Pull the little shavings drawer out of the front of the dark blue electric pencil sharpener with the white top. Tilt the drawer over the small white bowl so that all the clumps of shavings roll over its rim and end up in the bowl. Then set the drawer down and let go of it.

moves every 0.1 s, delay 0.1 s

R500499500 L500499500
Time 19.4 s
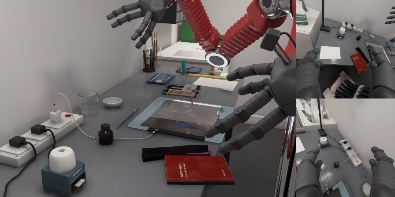C520 R477530492424556467444468576126t518426647i518574647m482574647r482426647e567557545 L530547369437557553540466585126t518574647i518426647m482426647r482574647e619569307

R498501498501499500500t500504500i500496500m500496500r500504500
R493504494503496500500t500507500i500493500m500493500r500507500
R490509486506493500500t500510500i500490500m500490500r500510500
R490515477509491500500t500510500i500490500m500490500r500510500
R492521470512489500500t500509500i500490500m500490500r500510500
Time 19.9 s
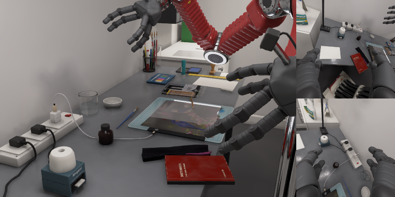C520 R473535486427559465437462568111t518437647i518563647m482563647r482437647e564554546 L530547369437557553540466585126t518574647i518426647m482426647r482574647e618569307

R494525466513488500500t500507500i500489500m500489500r500511500
R496527464513487500500t500505500i500489500m500489500r500511500
R497527462513486500500t500505500i500489500m500489500r500511500
R498526464513486500500t500506500i500489500m500489500r500511500e476482498
R499526466513486500500t500507500i500489500m500489500r500511500e475490492
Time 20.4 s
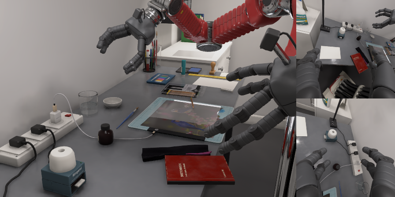C520 R471552465436569465423447537082t518448647i518546647m482546647r482454647e553542548 L530547369437557553540466585126t518574647i518426647m482426647r482574647e619569307

R499526466513486501500t500508500i500489500m500489500r500511500e474499485
R499525467513486501500t500509500i500489500m500489500r500511500e475509479
R500524468513486500500t500509500i500495500m500495500r500505500
R500524469513487500500t500509500i500495500m500495500r500505500
R500524470513487501500t500509500i500496500m500496500r500504500
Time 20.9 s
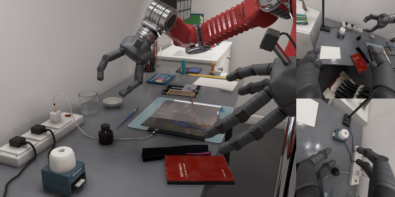C520 R471565449443576468419442506060t518460647i518535647m482535647r482465647e540547537 L530547369437557553540466585126t518574647i518426647m482426647r482574647e618569307

R500523472513487501500t500505500
R500522474513487500500t500505500
R499521475513487500500t500503499i500495499m500495499r500505499
R499522475513487500500t500507499i500490498m500490498r500510498
R499522476514487499500t500501500i500501500m500501500r500499500
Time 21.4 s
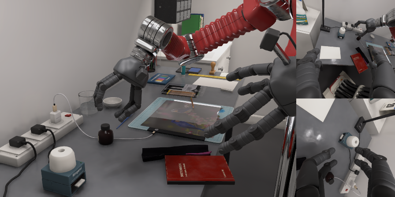C520 R470578435450583475422444472044t518468646i518529646m482529646r482471646e531553522 L530547369437557553540466585126t518574647i518426647m482426647r482574647e618569307

R499522477514487499500
R498521478514487499500e488507471
R499521479513487499500e490506471
R499520481513488499500i500501500m500501500r500499500e488501474
R498520482514488499500e483491477
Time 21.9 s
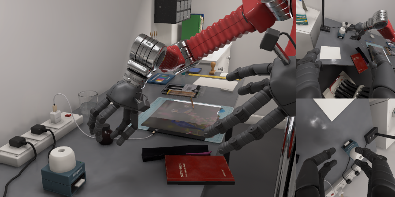C520 R469590424457589486431457441048t518468647i518532647m482532647r482468647e523555506 L530547369437557553540466585126t518574647i518426647m482426647r482574647e619569307

R497520483514488498500e480484478
R496520484514487498500e480480478 L501498500
R496520487513488498500e482480477
R495519489513488497500e484481476
R494520490514488497500e484481473
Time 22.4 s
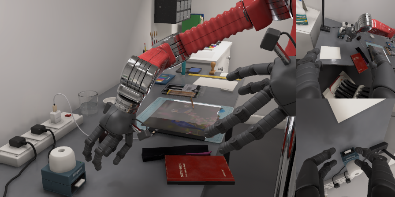C520 R467602416462592501446479418048t518468647i518532647m482532647r482468647e513545494 L530547369437557553540466585126t518574647i518426647m482426647r482574647e619569307

R494518492513489497500e487483474
R494516496512490497500e490485477
R494512499509492497500e494490482
R495510500507494498500
R497506500504496499500
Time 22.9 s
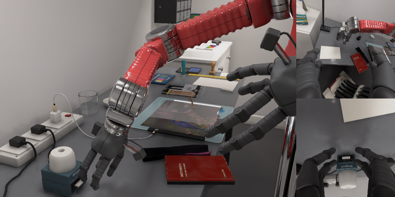C520 R463611414465593514460499408048t518468647i518532647m482532647r482468647e509539482 L530547369437557553540466585126t518574647i518426647m482426647r482574647e619569307

hold
hold
hold
hold
hold
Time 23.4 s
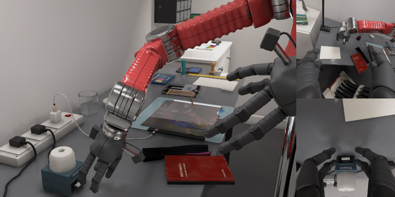C520 R463612414465593514462500408048t518468647i518532647m482532647r482468647e509539482 L530547369437557553540466585126t518574647i518426647m482426647r482574647e619569307

R501498501
hold
R501498500
hold
hold
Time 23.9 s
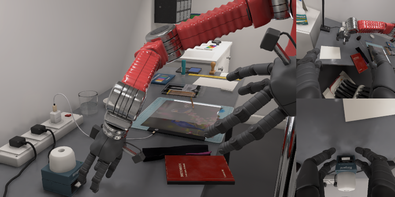C520 R463612414465593514462500408048t518468647i518532647m482532647r482468647e509539482 L530547369437557553540466585126t518574647i518426647m482426647r482574647e619569307

R497504502t500503500i500497500m500497500r500503500
R494510503t500505499i500494499m500494499r500506499e499499497
R491514504500500499500t500502500i500498500m500498500r500502500e498496495
R489514505e499498494
R490511505i500501500m500501500
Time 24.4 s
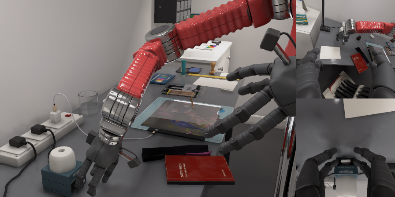C520 R459618416466593515462500408042t518471647i518529647m482529647r482471647e509538480 L530547369437557553540466585126t518574647i518426647m482426647r482574647e619569307

R492508505 L501499501
R495503503
hold
hold
hold
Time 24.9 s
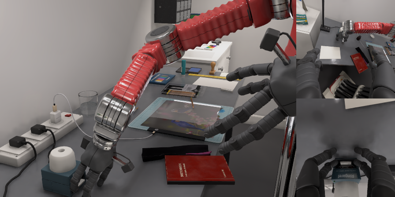C520 R457620417466593514462500408043t518470647i518529646m482529646r482471647e509539480 L530547369437557553540466585126t518574647i518426647m482426647r482574647e619569307

hold
R499500501500501501500
R497501501t500502500i500499500m500499500r500502500
Rt500505500i500495500m500495500r500505500
R499499500t500505500i500492500m500492500
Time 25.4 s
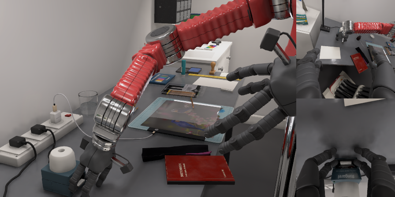C520 R456621417465593515461500408040t518472647i518528646m482528646r482472647e509539479 L530547369437557553540466585126t518574647i518426647m482426647r482574647e619569307

Rt500505500i500495500m500495500r500505500
Rt500505500i500495500m500495500r500505500
Rt500505500i500496500m500496500r500505500
Rt500504499i500495499m500494499r500506499
Rt500510496i500485494m500484494r500516494
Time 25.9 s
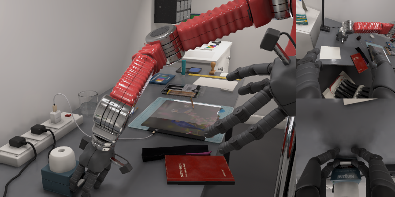C520 R456621417465593515461500408024t518480647i518520646m482522647r482477647e509539479 L530547369437557553540466585126t518574647i518426647m482426647r482574647e619569307

Rt500515493i500477490m500474489r500526489
Rt500511495i500482493m500477491r500523491
Rt500504499i500493498m500480493r500520493
Rt500490505i500516507m500498501r500503501
hold
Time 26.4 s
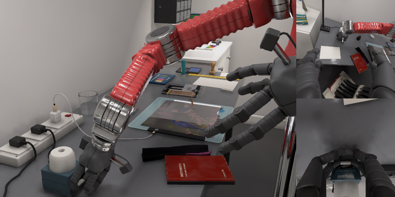C520 R456621417465593515461500408000t518489643i518505641m482521646r482478647e509539479 L530547369437557553540466585126t518574647i518426647m482426647r482574647e619569307

Rr500504500
Rm500496500r500505499
Rm500495499r500506498
Rr500507498
Rm500494498
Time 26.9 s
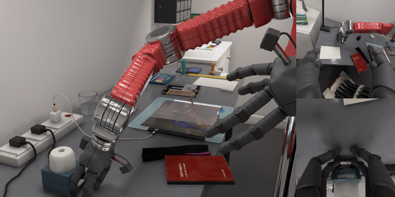C520 R456621417465593515461500408022t518481646i518519646m482522648r482478648e509539479 L530547369437557553540466585126t518574647i518426647m482426647r482574647e619569307

Rm500493498r500507498
Rr500508498
Rm500493498
Rm500492497r500509497
Rr500510497
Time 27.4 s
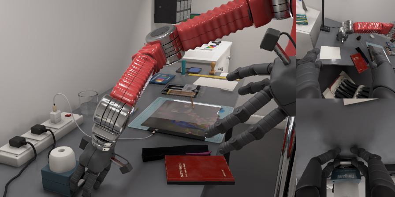C520 R456621417465593515461500408022t518481646i518519646m482522647r482478647e509539479 L530547369437557553540466585126t518574647i518426647m482426647r482574647e619569307

Rm500491497
R501499500r500510497
R504498499m500490497r500511497
R508498497
R512498496m500489497r500512496
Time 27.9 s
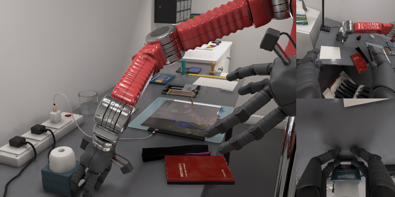C520 R457621417465593515461500408022t518481646i518519646m482522647r482478647e509540479 L530547369437557553540466585126t518574647i518426647m482426647r482574647e619569307

R515499494
R518499493m500488497
R521499492r500513496
R521498492m500487496
R520497492m500486496
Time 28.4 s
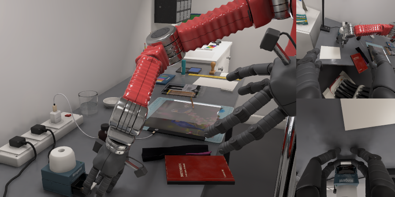C520 R466621413465593515461500408022t518481646i518519646m482522647r482479647e509541479 L530547369437557553540466585126t518574647i518426647m482426647r482574647e619569307

R518493493r500514496
R514487494
R509481496m500485495r500514495
R507478497r500515495
R504479499m500484495
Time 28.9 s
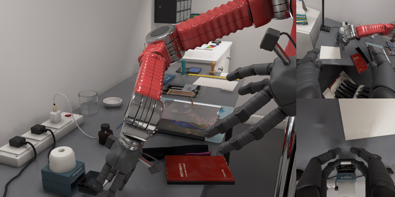C520 R473614410465593514461500408022t518481646i518519646m482522647r482479647e509538479 L530547369437557553540466585126t518574647i518426647m482426647r482574647e619569307

R502482500
R501489500m500483495r500516495
Rm500483494
Rm500482494r500516494
Rr500517494
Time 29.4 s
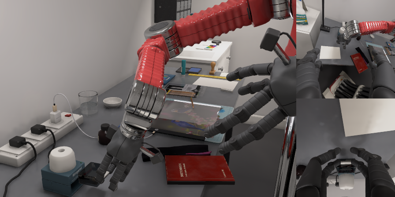C520 R474609410465593515461500408022t518481646i518519646m482522647r482479647e508536480 L530547369437557553540466585126t518574647i518426647m482426647r482574647e619569307

R501498502
R505492508500503500500m500481493
R510484516500506500500r500518494
R513477522500512500500
R514474527500519500500m500480493e500496518
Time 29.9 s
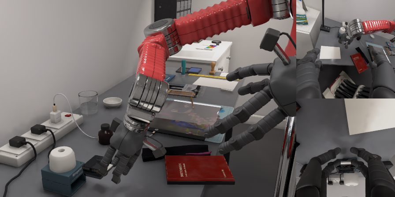C520 R477604416467593518452500412022t518481646i518519646m482521647r482479647e507534485 L530547369437557553540466585126t518574647i518426647m482426647r482574647e619569307

R512474528500523500500r500519493e501498517
R509477529500525500500
R506480529501526500500m500479492
R504483528501525499500r500520493e498485513
R501485528500525499500e496476514
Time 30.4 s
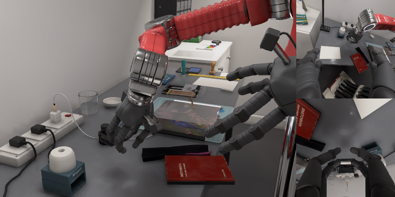C520 R482593431478593530419500441022t518481646i518519646m482521647r482479647e507531494 L530547369437557553540466585126t518574647i518426647m482426647r482574647e618569307

R498486529500526499500m500478492e498478517
R496489529499526499500r500521492e500482517
R494490529498526499500e502485520
R492491530498525499500m500477491
R491492531498525499500
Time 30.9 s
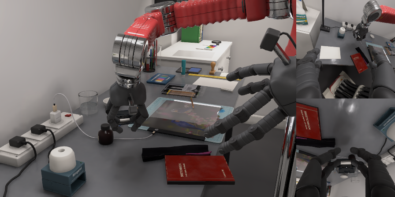C520 R479587447495594534401500486022t518481646i518519646m482521647r482479647e508522504 L530547369437557553540466585126t518574647i518426647m482426647r482574647e619569307

R491494531497525499500r500522491
R490495533497525499500
R489496534497525500500m500476491
R488496535497525500500r500523491
R488497536497525500500
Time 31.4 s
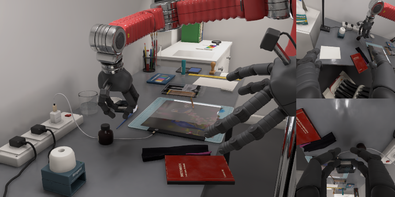C520 R474585464511596527405502532022t518481646i518519646m482521647r482479647e513520516 L530547369437557553540466585126t518574647i518426647m482426647r482574647e619569307

R488497538497525501500m500475490
R489498538496524502500
R489499540496525502500r500524491
R489499540497525502500
R490499541497525502500m500474489r500524490
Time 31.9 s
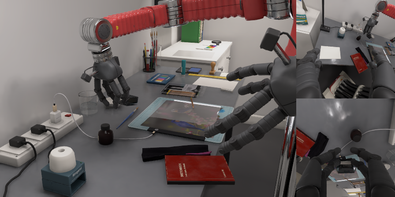C520 R468585485519597513430504571022t518481646i518519646m482521647r482479647e520519529 L530547369437557553540466585126t518574647i518426647m482426647r482574647e619569307

R491500541497525503500r500525490
R492501542497524504500
R492501543497525504500m500473489
R493501543497525504500
R494501542498524505500r500526489
